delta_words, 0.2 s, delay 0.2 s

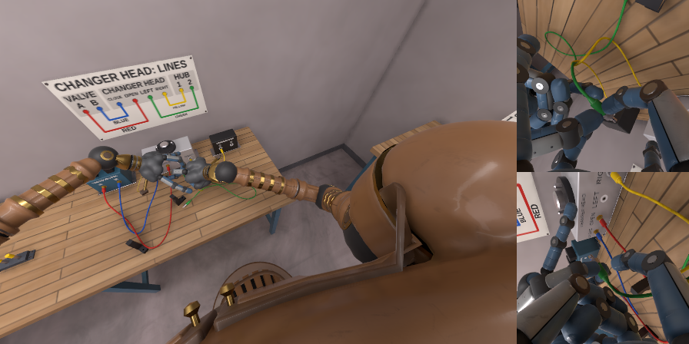R -341 647 455, -80 50 34, -4 51 -86, 0, tips 0 28 137, 30 0 179, 0 -24 92, -29 0 179. L -349 656 472, 64 71 31, -63 71 -31, 5, tips 0 12 161, 115 0 177, 0 -12 162, -123 0 175. Base. Camera 808, 0 81 58, 100 0 0

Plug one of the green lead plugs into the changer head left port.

R left 3 down 1 away 1 tipaway 0t500506485i497500500m500502512r504500500 L right 0 close 5t500485487i500500500m500524479r493500495 B500500500
